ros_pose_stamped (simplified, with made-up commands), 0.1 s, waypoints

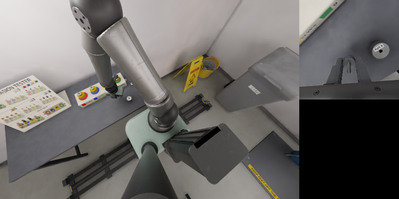R 354 161 64, 0 0 -100, -59 -81 0, 24. Base. Camera -19 120 754, 31 -20 -93, -53 -85 0
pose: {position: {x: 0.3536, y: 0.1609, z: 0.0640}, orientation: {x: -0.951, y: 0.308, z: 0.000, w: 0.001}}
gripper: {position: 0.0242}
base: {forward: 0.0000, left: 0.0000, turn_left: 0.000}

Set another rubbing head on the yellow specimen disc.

pose: {position: {x: 0.4398, y: 0.1839, z: 0.1112}, orientation: {x: -0.992, y: 0.122, z: 0.001, w: -0.001}}
gripper: {position: 0.0192}
base: {forward: -0.0001, left: 0.0001, turn_left: 0.000}
